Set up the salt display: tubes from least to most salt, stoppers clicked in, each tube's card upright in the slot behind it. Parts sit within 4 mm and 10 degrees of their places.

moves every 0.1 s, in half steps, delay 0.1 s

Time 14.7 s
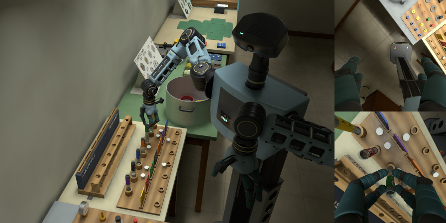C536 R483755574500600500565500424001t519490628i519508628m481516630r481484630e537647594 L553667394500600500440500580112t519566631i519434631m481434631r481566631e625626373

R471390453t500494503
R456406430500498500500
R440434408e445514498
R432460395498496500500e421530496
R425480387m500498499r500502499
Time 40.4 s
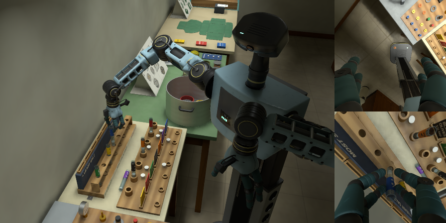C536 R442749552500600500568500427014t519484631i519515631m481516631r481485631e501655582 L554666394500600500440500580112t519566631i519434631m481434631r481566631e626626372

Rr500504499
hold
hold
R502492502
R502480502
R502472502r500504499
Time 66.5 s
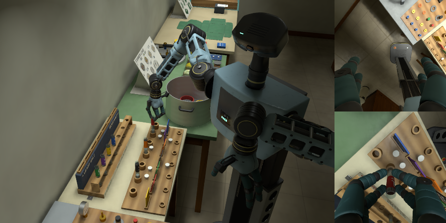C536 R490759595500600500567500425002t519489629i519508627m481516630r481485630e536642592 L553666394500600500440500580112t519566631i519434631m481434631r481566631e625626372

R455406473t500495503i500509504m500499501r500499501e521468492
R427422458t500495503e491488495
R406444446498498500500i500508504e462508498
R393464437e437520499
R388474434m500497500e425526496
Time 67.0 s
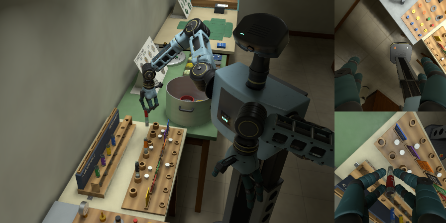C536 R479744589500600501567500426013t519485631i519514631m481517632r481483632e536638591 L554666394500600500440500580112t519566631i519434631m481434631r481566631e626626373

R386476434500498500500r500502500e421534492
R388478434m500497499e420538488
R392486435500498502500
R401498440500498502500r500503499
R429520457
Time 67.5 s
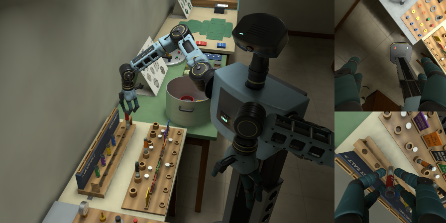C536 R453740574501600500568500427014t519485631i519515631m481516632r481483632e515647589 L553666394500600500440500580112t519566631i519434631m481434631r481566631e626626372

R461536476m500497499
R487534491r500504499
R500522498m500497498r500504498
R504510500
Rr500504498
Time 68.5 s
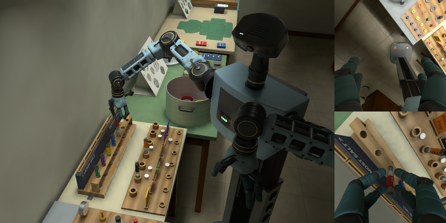C536 R445746570500600500568500427014t519485631i519515631m481517631r481484631e509651586 L553667394500600500440500580112t519566631i519434631m481434631r481566631e626626372

hold
R504500500r500505499
R502502500
R502508500r500505498
R502514500m500495498
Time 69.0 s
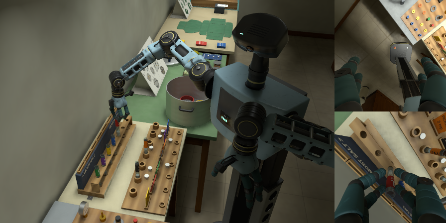C536 R445746570500600500568500427014t519485631i519515631m481516631r481484631e509651586 L553666394500600500440500580112t519566631i519434631m481434631r481566631e626626372

R504516500r500505498
hold
hold
Rm500494498r500506498
hold
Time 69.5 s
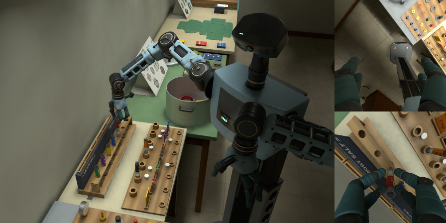C536 R445749570500600500568500427014t519485631i519515631m481516631r481484631e508652586 L553666394500600500440500580112t519566631i519434631m481434631r481566631e626626372

hold
R502518500500500502500
R502540500
R504556500498500502500
R504558500
R504550502
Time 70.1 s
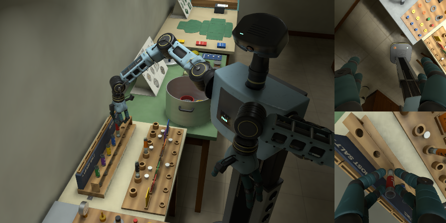C536 R445755570500600500568500427014t519485631i519515631m481516631r481484631e505655584 L553666394500600500440500580112t519566631i519434631m481434631r481566631e626626372

R504538500500500502500
R504522500
R504508500t500494500i500506500m500500499r500501499
Rt500493500i500507500m500502499r500498499
R502494500m500503499r500497499
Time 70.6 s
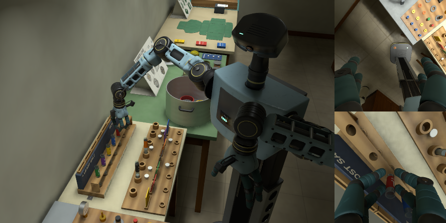C536 R446762570499600500568500427016t519483631i519516631m481516631r481484631e503657583 L553666394500600500440500580112t519566631i519434631m481434631r481566631e626626373

R502478500m500503500r500496500
R504454498m500504500r500496500
R507426489m500504501r500496501
R516406476e541470522
R530416446e540474520
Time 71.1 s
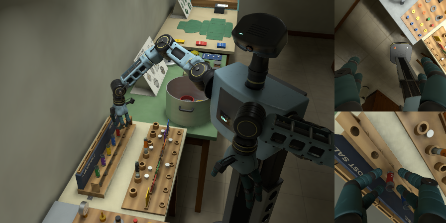C536 R446754569499600500568501427028t519478631i519522631m481521631r481479631e507652586 L553666394500600500440500580112t519566631i519434631m481434631r481566631e626626373

R546440419
R557470397
R560488387500502498500
R562500383
R564504382
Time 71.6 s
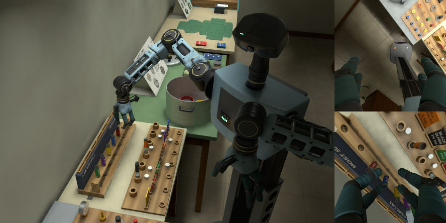C536 R455744551499600500568501427028t519478631i519522631m481522631r481478631e510650587 L553667394500600500440500580112t519566631i519434631m481434631r481566631e625626373

R564506382
R566506384
R564504384
R562508385498502498500
R559524393
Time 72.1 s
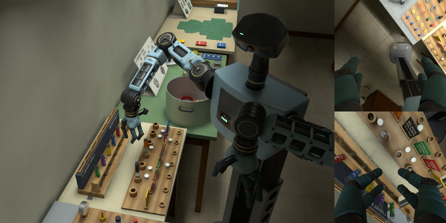C536 R467746529499600501568501426028t519478631i519522631m481522631r481478631e505653584 L554666394500600500440500580112t519566631i519434631m481434631r481566631e626626373

R552542408
R538554438
R520554466
R509538489
R504520498
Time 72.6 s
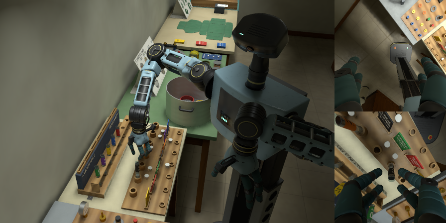C536 R476755511500600500567500426028t519478631i519522631m481522631r481478631e494664576 L553667393500600500440500580112t519566631i519434631m481434631r481566631e626626373

hold
hold
hold
R502516502
R502532502
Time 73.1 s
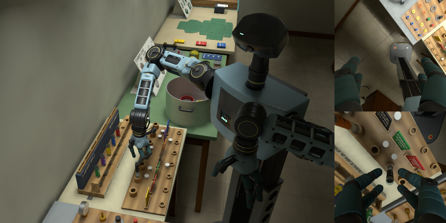C536 R476757511500600500567500426028t519478631i519522631m481522631r481478631e494665576 L554667393500600500440500580112t519566631i519434631m481434631r481566631e626626373

R502546504
R500546502500500500500
R502536502
R502524500t500505500i500494500m500495500r500505500
R502512500
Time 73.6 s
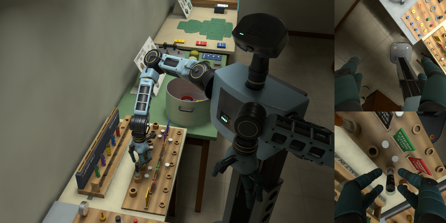C536 R476766511500600500567500426027t519478631i519521631m481522631r481478631e492668573 L553667394500600500440500580112t519566631i519434631m481434631r481566631e626626373

R502506502t500505500m500495500r500505500
Rt500502499i500497499m500497499r500503499
R502496502t500505498i500492497m500492497r500508497
R502480500t500502499i500497499m500497499r500503499
R502460500t500504499i500493498m500493498r500507498
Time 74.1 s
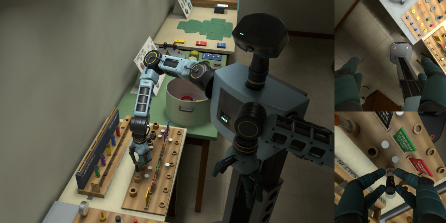C536 R476766511500600500567500426012t519485630i519514630m481516630r481484630e492669573 L553667394500600500440500580112t519566631i519434631m481434631r481566631e626626373

R502436502t500506498i500491497m500488496r500512496
R501420508t500506498i500490497m500487496
R493408527r500512496
R483408552t500494503i500509504m500500501r500500501
R473422581t500494503i500511504e564440551
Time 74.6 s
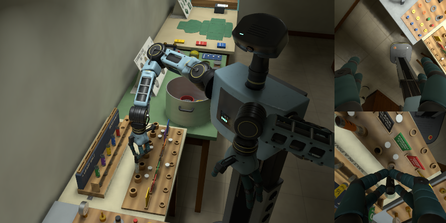C536 R475752514500600500567500426000t519491628i519505627m481515631r481484630e496662577 L553667393500600500440500580112t519566631i519434631m481434631r481566631e626626373

R465444604i500510503
R460462617500498500500
R457472623r500502500
R457474625
R457474625m500497499r500503499
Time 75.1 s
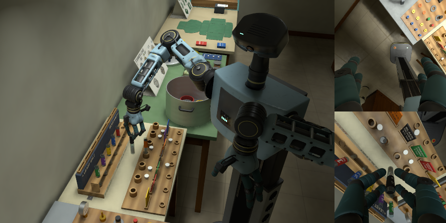C536 R467741536500600499568500426014t519485631i519515631m481517632r481483632e510650587 L554666394500600500440500580112t519566631i519434631m481434631r481566631e626626372

R457474623
R457476623502498500500e536486512
R457476623m500497499r500503499e527494509
R459476623e521500508
R459476625m500496499
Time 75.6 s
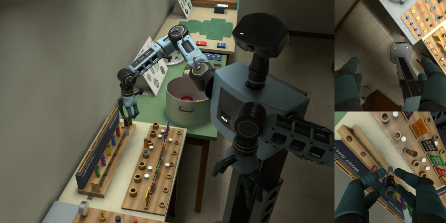C536 R458736562500600500568499427014t519485631i519516631m481517632r481484632e519645590 L553666394500600500440500580112t519566631i519434631m481434631r481566631e626626372

R459482621
R464510611r500504499
R470540594502498502500
R481558562m500496498
R492560533r500504498
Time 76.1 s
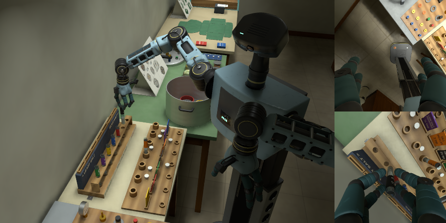C536 R450738586501600499569499427014t519485631i519516631m481516632r481484632e518647590 L553666394500600500440500580112t519566631i519434631m481434631r481566631e626626372

R499544510
R502526502m500495498
R504510498m500495499
R504504498
Rr500505499
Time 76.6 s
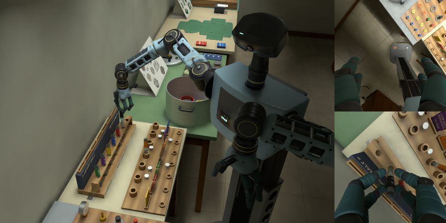C536 R449746588500600500569500428014t519485631i519516631m481516631r481484631e514650588 L553666394500600500440500580112t519566631i519434631m481434631r481566631e626626372

R502500500
hold
hold
Rm500495498
hold
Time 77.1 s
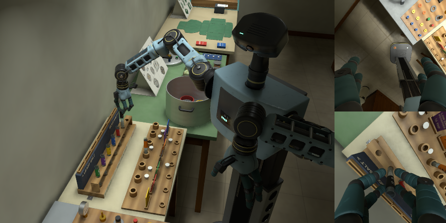C536 R449746588500600500569500428014t519485631i519516631m481516631r481484631e514650588 L553666394500600500440500580112t519566631i519434631m481434631r481566631e626626372

Rr500506498
Rm500495498
hold
R502498498m500494498
R502500496
hold
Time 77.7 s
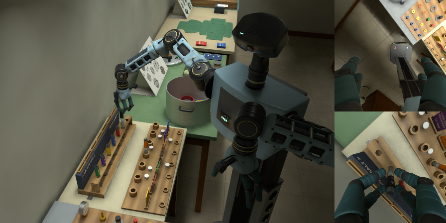C536 R448746588500600500569500428014t519485631i519516631m481516631r481484631e514650588 L553666394500600500440500580112t519566631i519434631m481434631r481566631e626626372

hold
R502498500
Rr500507498
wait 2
R504500500
R504502500
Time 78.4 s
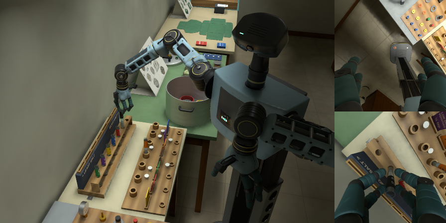C536 R448746588500600500569500428014t519485631i519516631m481516631r481484631e513650588 L553666394500600500440500580112t519566631i519434631m481434631r481566631e626626372

R504510502m500493499
R502514502
R502512500
Rm500493498
hold
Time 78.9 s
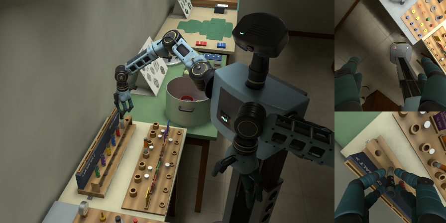C536 R448748588500600500569500428014t519485631i519516631m481516632r481484631e512651588 L553666394500600500440500580112t519566631i519434631m481434631r481566631e626626372

Rr500507497
R504498500m500493497
hold
R504510500r500508497
R504530500
R504548500498500502500
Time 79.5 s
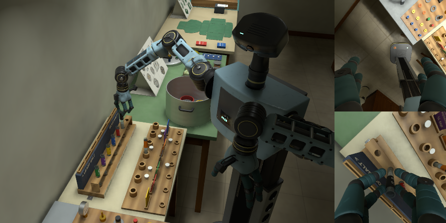C536 R449751588500600500569500428014t519485631i519516631m481516631r481484631e511651587 L553666394500600500440500580112t519566631i519434631m481434631r481566631e626626372

R504556502
R506554501498500502500m500493497
R506544501
R504528500
R504514500
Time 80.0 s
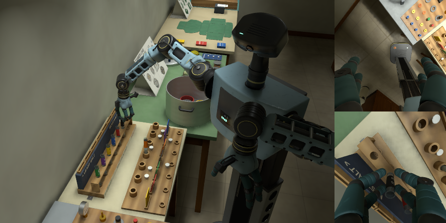C536 R449761588499600499569500428014t519485631i519516631m481516631r481484631e507655586 L553666394500600500440500580112t519566631i519434631m481434631r481566631e626626372

Rt500493500i500507500m500501498r500500498
R502498500m500502498r500499498
R502484500t500494500m500503499r500498499e511500507
R502462500m500503500r500497500
R509434493m500504501r500496501
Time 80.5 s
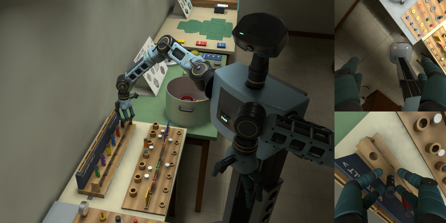C536 R449761588499600499569500428027t519478631i519522631m481518630r481483630e507655585 L553667394500600500440500580112t519566631i519434631m481434631r481566631e626626372

R520406482r500496501
R542404461m500503501r500496501
R568426436500502500500
R587458416e560458514
R598480403500502498500e551464509
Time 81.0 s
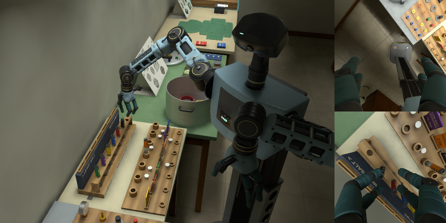C536 R458744579498600500568501427028t519478631i519522631m481522631r481478631e520645590 L554666394500600500440500580112t519566631i519434631m481434631r481566631e626626372

R602494398e541468504
R604498398500502496500e530470501
R600516403e512482499
R589542412
R569564432498502498500
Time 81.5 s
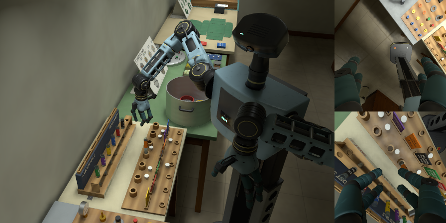C536 R476745560499600501567501426029t519478631i519522631m481522631r481477631e526640591 L554666394500600500440500580112t519566631i519434631m481434631r481566631e625626373

R544570459
R522558482
R510534495
hold
R504502500
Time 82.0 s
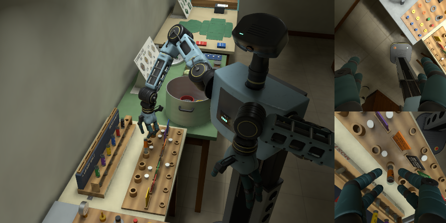C536 R483757553500600500567500426029t519478631i519522631m481522631r481477631e519644589 L553667394500600500440500580112t519566631i519434631m481434631r481566631e626626373

hold
hold
R502516500
R502532500
R502546500
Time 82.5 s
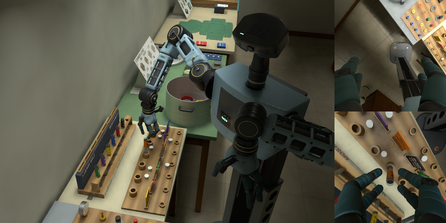C536 R483759553500600500567500426029t519478631i519522631m481522631r481477631e517645589 L554667394500600500440500580112t519566631i519434631m481434631r481566631e626626373

R502546500
R502536502
R502522502t500505500i500495500m500496500r500504500
R502512500
Rt500505500i500495500m500496500r500504500
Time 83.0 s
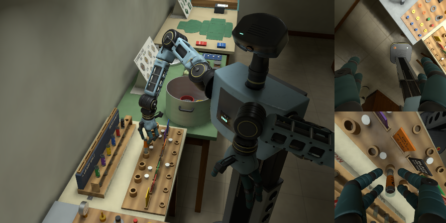C536 R483766553500600500567500426024t519480631i519521631m481521631r481479631e513649588 L553667394500600500440500580112t519566631i519434631m481434631r481566631e626626372

R502502500t500504500i500496500m500496500r500504500
R502496500t500503499i500496499m500497499r500503499
R502480502t500506498i500491497m500492498r500508498
R502460502t500502500i500498500m500498500r500502500
R502436502t500504499i500495498m500494498r500506498
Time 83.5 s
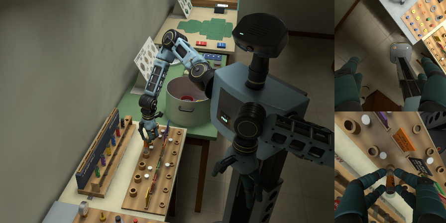C536 R483765553500600500567500426010t519487630i519513630m481516630r481484630e513649588 L553667394500600500440500580112t519566631i519434631m481434631r481566631e626626373

R501420506t500497501i500504502m500499501r500501501e556462514
R488408523i500503501e566458513
R475406547e570460511
R458422575500498500500m500498500r500502500e555470506
R446444594e537484504
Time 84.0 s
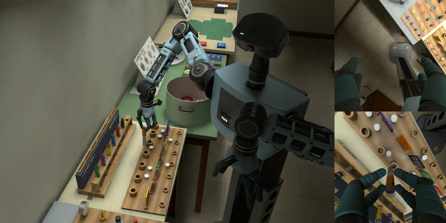C536 R479746560500600500567500426014t519485631i519515631m481517632r481483632e527640590 L554667393500600500440500580112t519566631i519434631m481434631r481566631e626626372

R437462607m500497499r500503499e521496504
R436470612500498500500e506508503
R436472614e498516504
R436472614m500497499r500503499
R436472612r500504499
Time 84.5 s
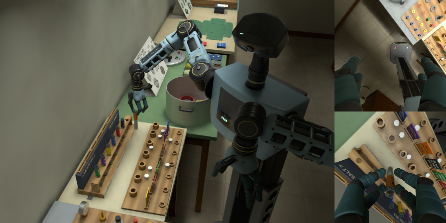C536 R467740580501600499568499427014t519485631i519515631m481517632r481483632e529640591 L553666394500600500440500580112t519566631i519434631m481434631r481566631e626626372

R436476612502498502500
R439496605
R446518594m500496498
R463538566r500504498
R480548536
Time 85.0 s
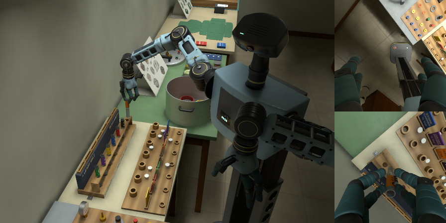C536 R454739602501600499569499427014t519484631i519515631m481516631r481484632e521646591 L553666394500600500440500580112t519566631i519434631m481434631r481566631e626626372

R495540513
R502526504m500496499
hold
R504504500m500495499
R502500500500500500500r500505499
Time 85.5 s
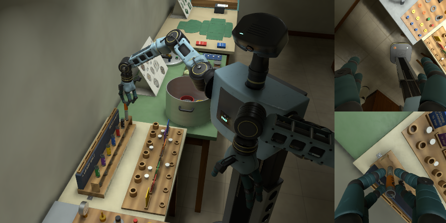C536 R452746605500600500569500427014t519484631i519515631m481516631r481484631e516650589 L554666394500600500440500580112t519566631i519434631m481434631r481566631e626626372

R502500500
hold
hold
hold
hold
Rm500494498r500505498
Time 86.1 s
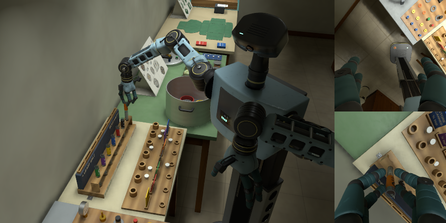C536 R452746605500600500569500427014t519484631i519515631m481516631r481484631e515651589 L553666394500600500440500580112t519566631i519434631m481434631r481566631e626626372

hold
R502500498
R502504498e500510502
R502512498r500506498
R502514498
Rm500494498
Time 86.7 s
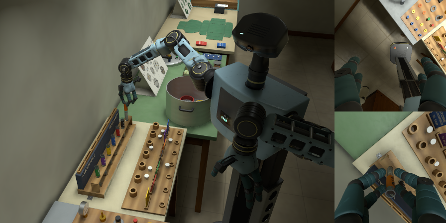C536 R452747605500600500569500427014t519484631i519515631m481516631r481484631e515652589 L553666394500600500440500580112t519566631i519434631m481434631r481566631e626626372

R504504500
hold
hold
Rm500493498
R502500500
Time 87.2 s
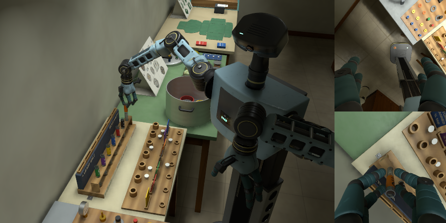C536 R452748605500600500569500427014t519484631i519515631m481516631r481484631e515652589 L553666394500600500440500580112t519566631i519434631m481434631r481566631e626626372

R502518500
R504538500
R504554500r500507498
R504558500498500502500
R502550500
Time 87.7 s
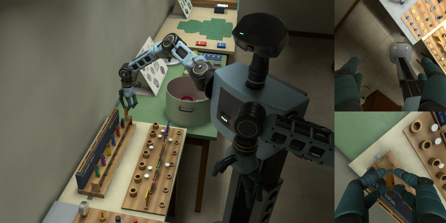C536 R452757605500600499569499427014t519484631i519515631m481516631r481484631e511655587 L553666394500600500440500580112t519566631i519434631m481434631r481566631e626626372

R504538500
R504520500
Rt500494500i500507500m500499498r500501498
Rt500493500m500502498r500498498
R504494500t500495500
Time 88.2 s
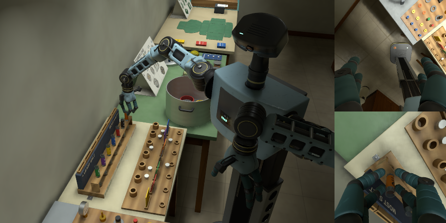C536 R452762605500600499569500427023t519480631i519519631m481517630r481483630e508657586 L553666394500600500440500580112t519566631i519434631m481434631r481566631e626626372

R502476500t500491500i500510500m500510499r500490500
R504456498m500511500r500489501
R514438484500496500500m500510501
R528436463500490500500
R547456435500482500500m500503501e558458520
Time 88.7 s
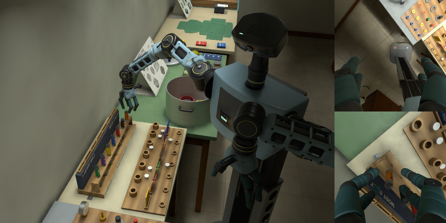C536 R453755604500600499569500428041t519472631i519528631m481527630r481473631e512655588 L553666394500600500440500580112t519566631i519434631m481434631r481566631e626626372

R563482411500474500500e554464516
R573502394500470500500
R576512387500468498500
R578516385498468498500
R578516385498468498500e512478499
